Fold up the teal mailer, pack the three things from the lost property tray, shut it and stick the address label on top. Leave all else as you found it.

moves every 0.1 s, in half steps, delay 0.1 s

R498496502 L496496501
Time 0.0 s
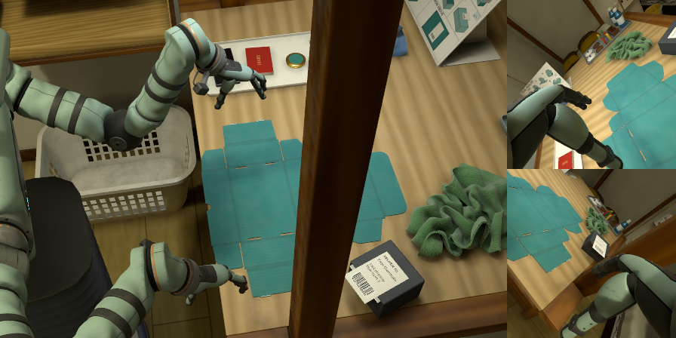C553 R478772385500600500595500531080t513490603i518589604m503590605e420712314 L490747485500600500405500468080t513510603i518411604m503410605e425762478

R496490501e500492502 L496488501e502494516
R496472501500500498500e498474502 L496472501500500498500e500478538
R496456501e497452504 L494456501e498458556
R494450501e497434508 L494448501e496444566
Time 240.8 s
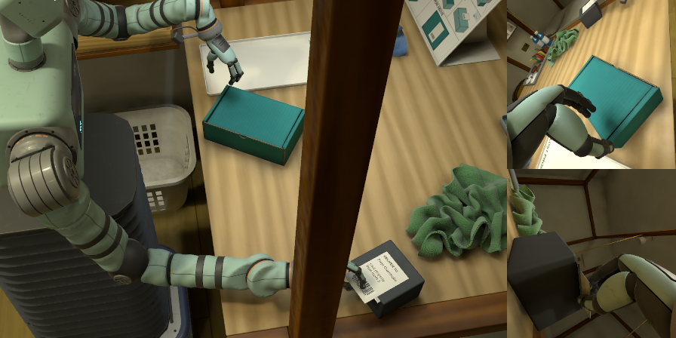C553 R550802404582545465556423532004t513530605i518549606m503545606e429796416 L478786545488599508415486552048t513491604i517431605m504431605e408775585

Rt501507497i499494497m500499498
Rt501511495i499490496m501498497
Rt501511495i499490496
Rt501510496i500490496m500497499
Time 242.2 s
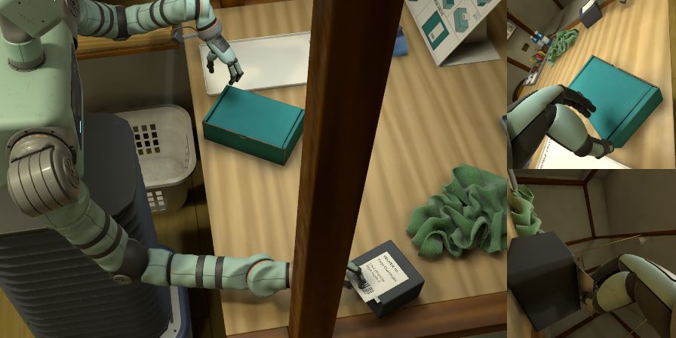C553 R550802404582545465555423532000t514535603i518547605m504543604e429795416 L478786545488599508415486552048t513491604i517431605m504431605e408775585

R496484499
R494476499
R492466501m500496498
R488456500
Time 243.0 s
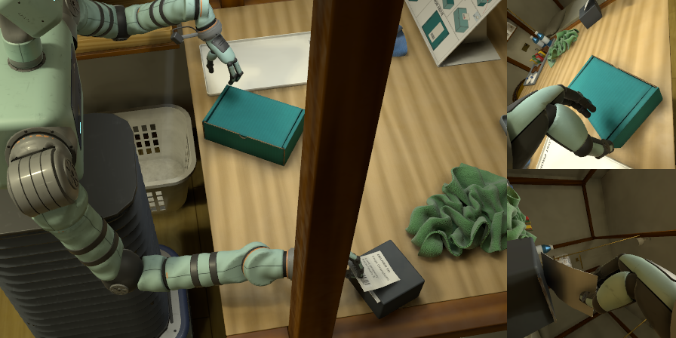C553 R548788404582545465556423532000t513535603i518545604m504543604e427796408 L477786545488599508415486552048t513491604i517431605m504431605e408775585

R490454500e503496470
R492470501
hold
hold
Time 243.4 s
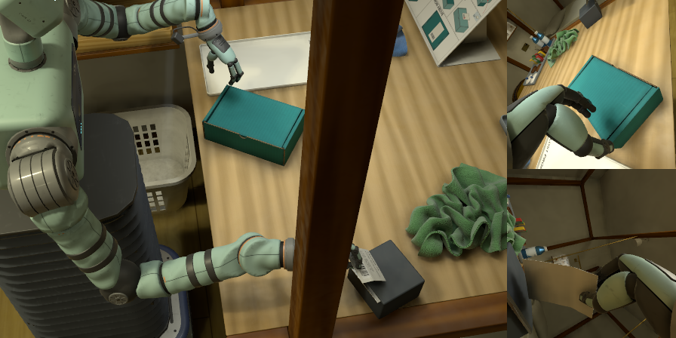C553 R547781404582545465556423532000t513535603i517545604m504542604e427795404 L478786545488599508415486552048t513491604i517431605m504431605e408775585

hold
R498496500e502496486
Re504490460
Re507484440
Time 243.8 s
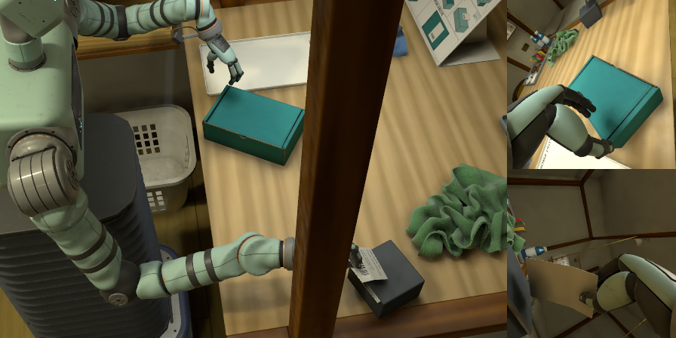C553 R547781405582545465556423532000t513535603i517545604m504542604e427794400 L478786545488599508415486552048t513491604i517431605m504431605e408775585

Rm500496498e511476429
Rt500508497i500494498e516466422
Rt501510496m500495497e523456417
Ri500493497e529446417
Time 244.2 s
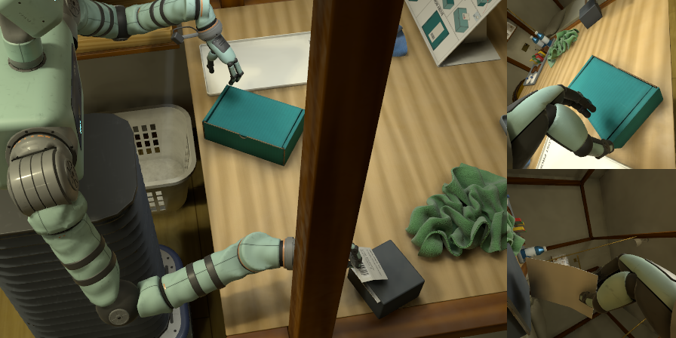C553 R547781405582545465556423532000t513535603i517545604m503542604e429790388 L478786545488599508415486552048t513491604i517431605m504431605e408775585

R500496500e534436422
Re539426429
R495498505e539428441
R478498535500492498500t500510496e521462471
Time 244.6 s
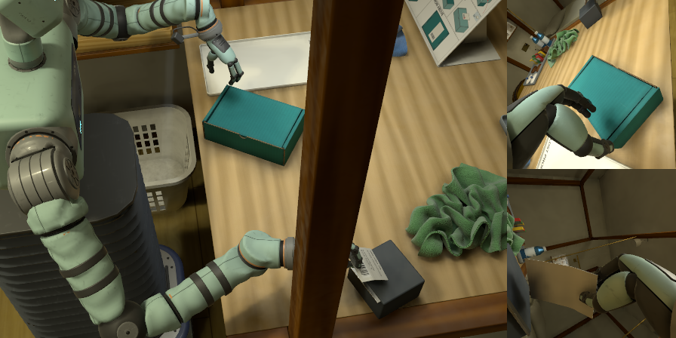C553 R547781405582545465555423532000t513535603i517544604m503542604e438773368 L478786545488599508415486552048t513491604i517431605m504431605e408775585

R461496567501484496500
R455494584501482494500t500508497i500495498
R452494586501482492500t500510496i500494497m501495497e495520517
R452496586501482492500e497518518
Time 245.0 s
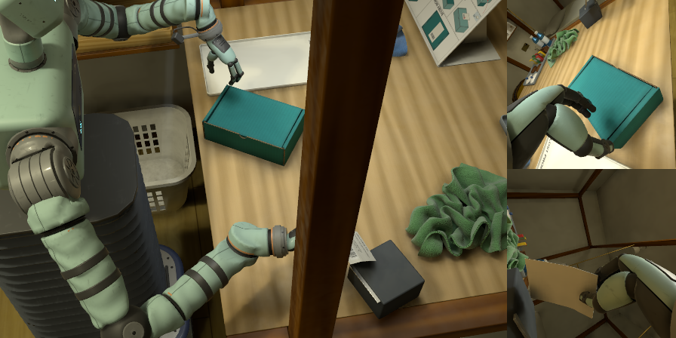C553 R540781417586542472550422536000t513535603i517544604m503542603e437774369 L478786545488599508415486552048t513491604i517431605m504431605e408775585

R454498586501482494500e497520522
R455498584501482494500i499494498e498520524
R455496584501480492500e500520526
R454496586501480492500e502520529
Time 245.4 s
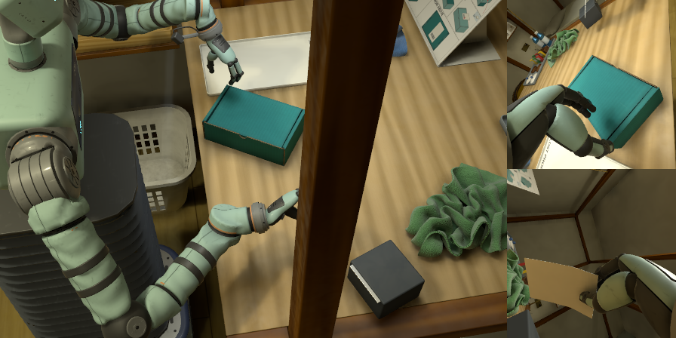C553 R530780436591538484541419542000t513535603i518545604m503542603e436778373 L478786545488599508415486552048t513491604i517431605m504431605e408775585

R455496584501482492500e505518531
R455496584501482492500e507516531
R457496584501482494500e507516533
R457496584501482494500e509516536
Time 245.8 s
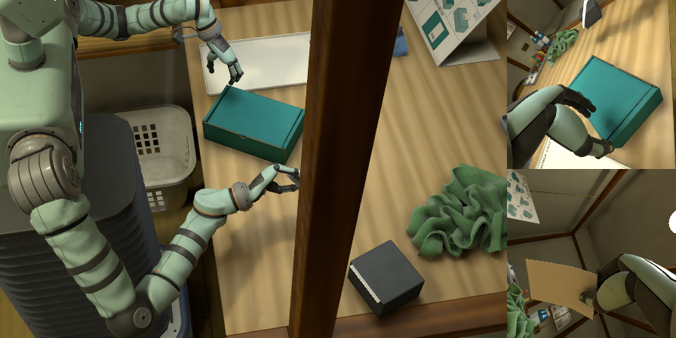C553 R521780456595533497530417546000t513535603i517545604m503542603e436783380 L478786545488599508415486552048t513491604i517431605m504431605e408775585

R455498582501482494500e508514538
R455498582501482492500t500508497e510512540
R457498584501482492500t500509497i500493497m501494497
R457500584501482494500
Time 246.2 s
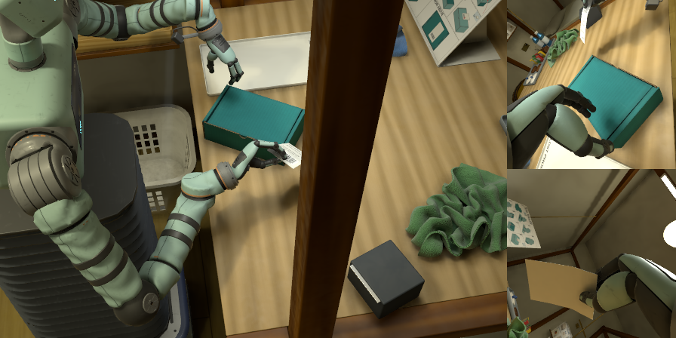C553 R511780475596528510520415549000t513535603i517545604m503542603e438786389 L478786545488599508415486552048t513491604i517431605m504431605e408775585

R459500585501482494500
R459500585501482494500t499510496e514508551
R459502585501484494500e516504555
R463504585501486496500e511504562
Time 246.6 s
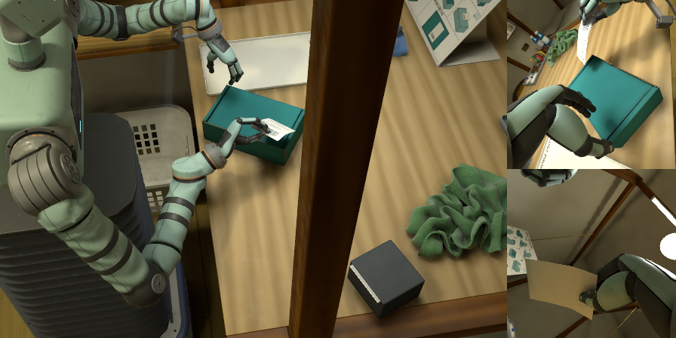C553 R502780494595523522509414550000t513535603i517544604m504541604e440789400 L478786545488599508415486552048t513491604i517431605m504431605e408775585

R467508586501488496500e508504568
R470516587e509500576
R477518582e506496578
R486512550
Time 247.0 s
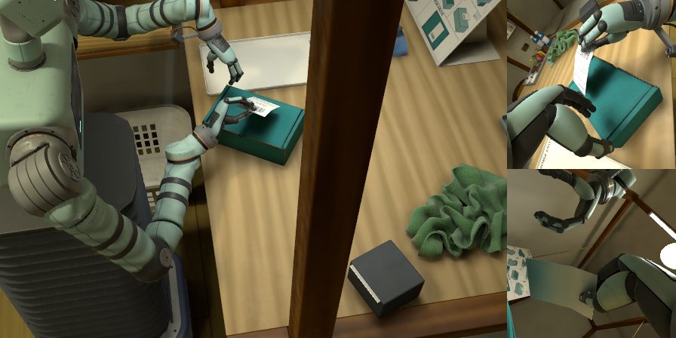C553 R495783514594519529503413550000t513535603i517544604m504541604e442790416 L478786545488599508415486552048t513491604i517431605m504431605e408775585

R494502515
Rt499508497i500495498
Rt499505498i500497499m499496497
hold
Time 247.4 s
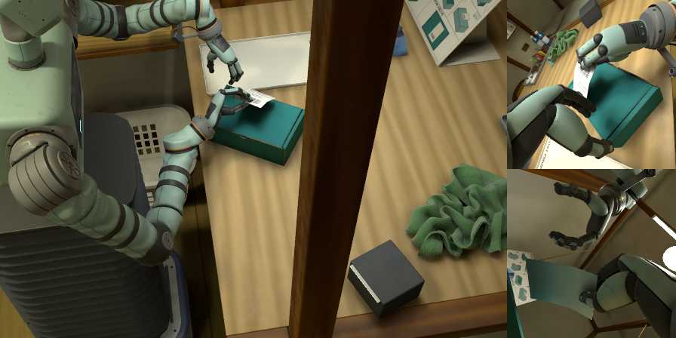C553 R494785521594520529503414550000t513535603i517544604m504541604e442789422 L478786545488599507415486552048t513491604i517431605m504431605e408775585

Rm500496498
R498500498m501497499 L506500499
R496506497 L523508497500504500500
R497512495 L533512495500506500500
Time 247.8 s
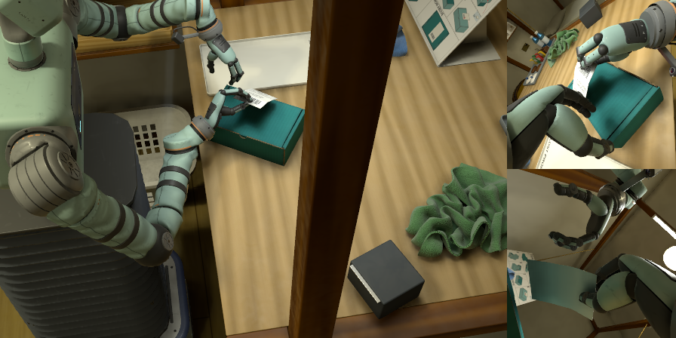C553 R494785521593520529503414550000t513534603i517545604m504541603e442789422 L478787545488599507415486552048t513491604i517431605m504431605e409775585

R499512494 L535512495500506500500
R499512496 L535512493500506498500
R498510498 L534514491502504498500e524512473
R496508497 L530516486
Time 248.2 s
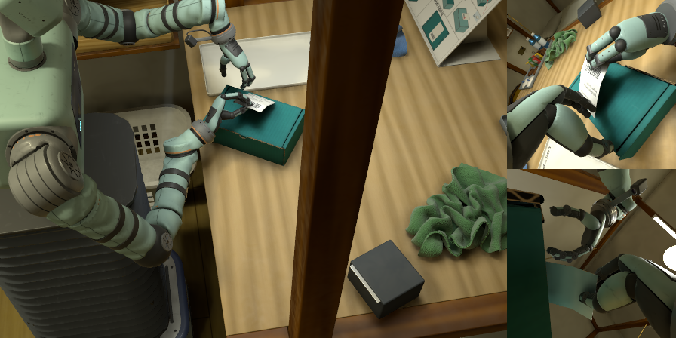C553 R493788520593520529503414550000t513534603i517545604m504541604e441790422 L487791545488599508418486556048t513491604i517431605m504431605e415777579

R497508495 L531516484500502500500
R499506496 L531516483
L529518482500500498500
L521516485
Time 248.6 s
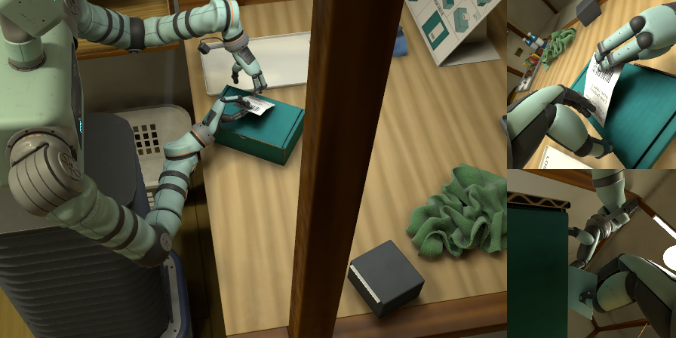C553 R493790520593520529503414550000t513534603i517545604m504541604e441790422 L494795542488599508419485557048t513491604i517431605m504431605e419778575

L507516491
L499516494
L495518495
L497514495
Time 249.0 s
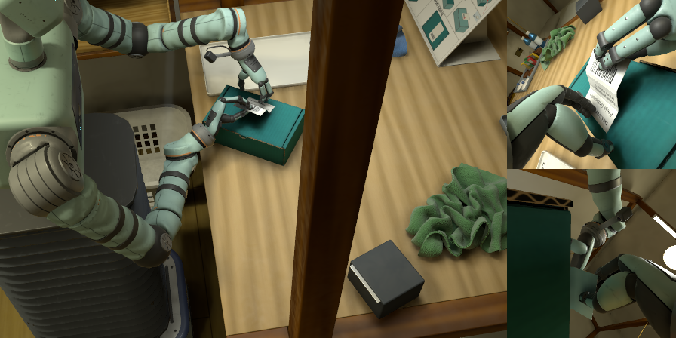C553 R493790520593520529503414550000t513534603i517544604m504542604e441790422 L496799540489599508419486557048t513491604i517431605m504431605e420780572

hold
Rt499509497m500494496 Li501498500
Rt499511496i500498499
Rt500512496i500497499m500493496 Lm499499500
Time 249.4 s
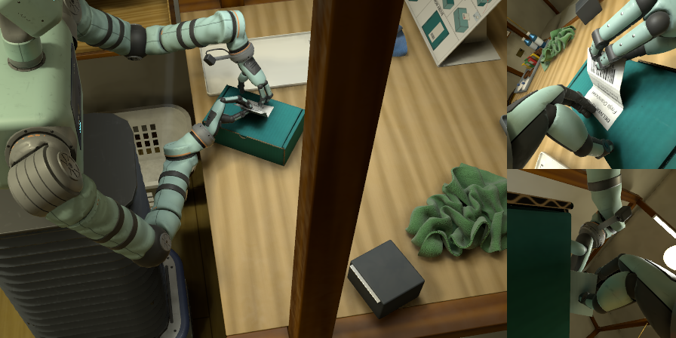C553 R493791520593520530503414550000t513533604i517543604m504542604e441790422 L497800539490599508419487557047t513491604i517432605m504431605e419781572

Rt500506498i500498499m500496498 Li501497501
Rt500499500i499500500m501500500 Lm499498500
R498496498t500498500i500501500m500501500
Rt500498500i500502500m500502500 L496506499i501496501m500499500
